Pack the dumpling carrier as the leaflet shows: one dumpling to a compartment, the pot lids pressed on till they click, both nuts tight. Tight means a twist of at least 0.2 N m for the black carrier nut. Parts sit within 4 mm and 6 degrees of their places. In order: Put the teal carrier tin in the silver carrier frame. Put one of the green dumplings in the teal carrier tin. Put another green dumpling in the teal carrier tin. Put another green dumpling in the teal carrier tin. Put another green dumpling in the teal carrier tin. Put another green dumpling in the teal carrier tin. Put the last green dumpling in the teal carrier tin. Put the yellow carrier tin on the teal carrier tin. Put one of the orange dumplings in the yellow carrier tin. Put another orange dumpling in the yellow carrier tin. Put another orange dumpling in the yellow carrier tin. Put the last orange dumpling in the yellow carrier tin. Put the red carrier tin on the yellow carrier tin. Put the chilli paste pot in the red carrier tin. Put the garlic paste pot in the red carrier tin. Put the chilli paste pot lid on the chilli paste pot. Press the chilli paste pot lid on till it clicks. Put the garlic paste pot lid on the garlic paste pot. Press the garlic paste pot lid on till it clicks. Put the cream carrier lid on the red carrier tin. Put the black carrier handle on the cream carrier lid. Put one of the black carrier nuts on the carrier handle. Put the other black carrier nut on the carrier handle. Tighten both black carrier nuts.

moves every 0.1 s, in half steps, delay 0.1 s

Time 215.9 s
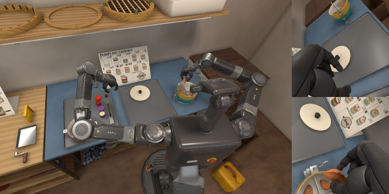C551 R583690446507600497412508546013t515526624i515564625m506544571r490541562l479540557e671652403 L455680403500600500410500457019t515477624i515430625m506456574r490460566l478460559e436665327

R542502525500408498500
R540504525502408498500
R540506525502408496500e446506526
R540512525502410496500e438494528
R542518525502410496500e434492525
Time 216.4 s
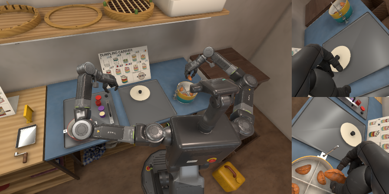C551 R593691453509600503405509472013t515526624i515564625m506544571r490541562l479540557e663659408 L455680403500600500410500457019t515477624i515430625m506456574r490460566l478460559e436665327

R542532525502410498500e430504527
R538562523502416498500e436520523
R533590520502428496500e449534514
R523596512502454496500e471540510
R512580503e494536502
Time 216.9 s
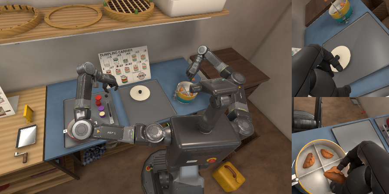C551 R602703459506599509446511416013t515526624i515564625m506544571r490541562l479540557e648662413 L455680403500600500410500457019t515477624i515430625m506456574r490460566l478460559e436665327

R504550498
R502518498502500500500
hold
hold
hold
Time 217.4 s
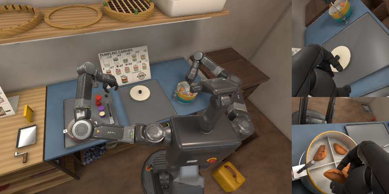C551 R603714460505599511453512412013t515526624i515564625m506544571r490541562l479540557e648667414 L455680403500600500410500457019t515477624i515430625m506456574r490460566l478460559e436665327

R500516498
R498538498
R498554496
R498552498
R500542498
